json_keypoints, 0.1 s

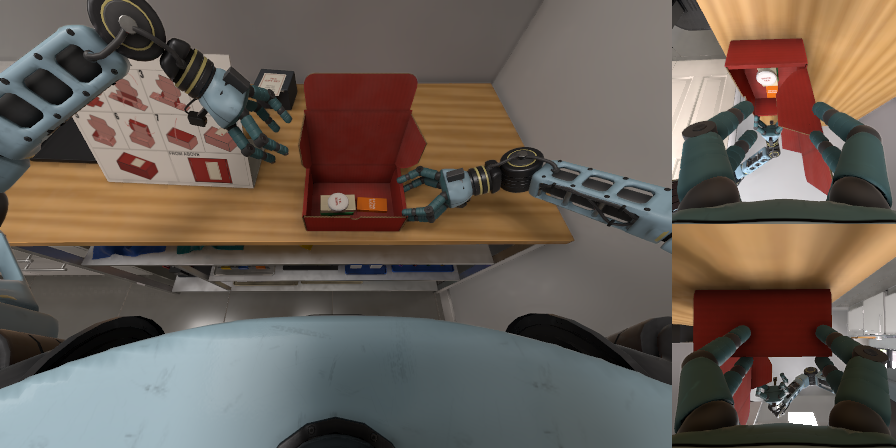R 412 -171 909, 1 89 -46, -100 1 0, 67, tips 19 -42 131, 19 41 131, -19 44 131, -19 -45 131. L 462 111 1053, 5 -61 -79, 100 -1 7, 61, tips 18 37 131, 19 -40 131, -19 -39 131, -19 39 131. Base. Head 0 63. Camera 114 0 1359, 46 0 -89, -1 -100 0
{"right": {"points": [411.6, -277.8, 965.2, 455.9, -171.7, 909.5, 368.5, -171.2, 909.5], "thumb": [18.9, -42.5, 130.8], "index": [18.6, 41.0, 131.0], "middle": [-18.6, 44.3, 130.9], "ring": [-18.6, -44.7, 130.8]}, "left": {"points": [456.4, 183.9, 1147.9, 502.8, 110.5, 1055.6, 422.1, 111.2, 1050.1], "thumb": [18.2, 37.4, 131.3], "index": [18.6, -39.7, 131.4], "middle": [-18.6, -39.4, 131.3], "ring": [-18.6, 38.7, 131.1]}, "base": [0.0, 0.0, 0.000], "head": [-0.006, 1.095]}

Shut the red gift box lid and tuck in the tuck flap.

{"right": {"points": [411.9, -277.9, 960.7, 457.5, -172.3, 904.1, 367.2, -171.7, 904.4], "thumb": [18.9, -43.5, 130.9], "index": [18.6, 42.6, 131.0], "middle": [-18.6, 43.3, 130.9], "ring": [-18.6, -42.9, 131.0]}, "left": {"points": [497.3, 181.0, 1207.2, 544.0, 112.5, 1113.5, 474.3, 113.4, 1104.5], "thumb": [18.2, 34.4, 131.3], "index": [18.6, -33.7, 131.4], "middle": [-18.6, -33.4, 131.3], "ring": [-18.6, 32.7, 131.1]}, "base": [0.0, 0.1, 0.000], "head": [-0.005, 1.093]}
